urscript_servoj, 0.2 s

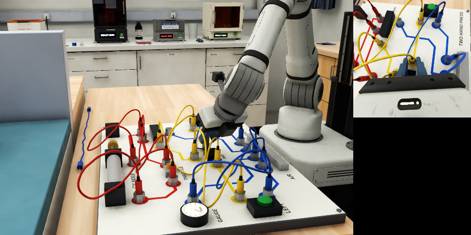R joints -46 27 104 -34 75 139, 457 235 62, 16 -62 -77, -97 -25 0, 22. Torso joints 393. Base. Camera 701 1074 402, -18 -93 -31, -98 19 0
servoj([-0.8022, 0.4778, 1.8180, -0.6020, 1.3070, 2.4207])
rq_move(203)
set_torso([0.393])
set_base([0.000, 0.000, 0.0000])

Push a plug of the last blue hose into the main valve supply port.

servoj([-0.8202, 0.4604, 1.7915, -0.5807, 1.3355, 2.4106])
rq_move(191)
